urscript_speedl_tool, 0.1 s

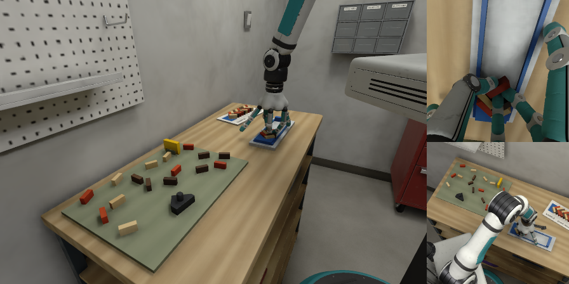R 205 352 795, 0 100 0, 26 0 -97, 10, tips 0 -13 147, 94 -30 143, 8 11 146, -8 11 147, -102 -33 139. Base. Camera 1207, -1 45 90, 100 3 0

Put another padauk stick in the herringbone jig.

speedl(in_tool([-0.003, 0.001, 0.005, 0.00, 0.00, 0.00]), a=5)
rq_move(255)
set_thumb([0.000, -0.039, 0.018])
set_index([0.000, 0.000, 0.000])
set_middle([0.001, 0.019, 0.010])
set_ring([0.005, 0.029, 0.011])
set_little([0.000, 0.000, 0.000])
set_base([0.000, 0.000, 0.00])
